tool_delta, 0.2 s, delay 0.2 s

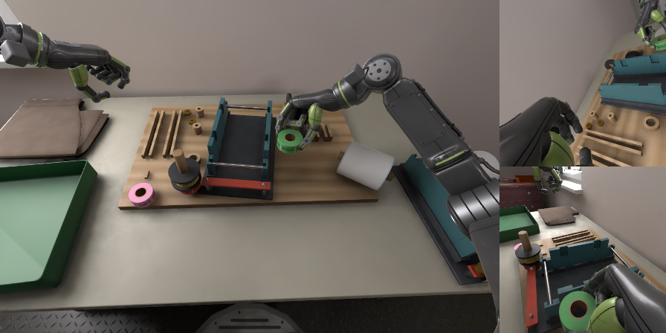R 97 405 408, -38 83 -41, -73 1 68, 34, tips 15 12 124, 15 77 125, 6 45 63, -10 42 56, -22 41 51. L -305 325 469, 18 98 7, -69 18 -70, 11, tips 17 -28 106, 18 -66 107, 6 -43 74, -10 -40 66, -21 -39 59. Base. Head 0 52. Camera 545, 0 79 62, 100 0 0

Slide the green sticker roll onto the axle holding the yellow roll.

R582542495498501502485t501522496i502479495m500500500r500502499l500500500 L500500500500500500501t500501500i500499500m500500500r500500500l500500500 B500500500
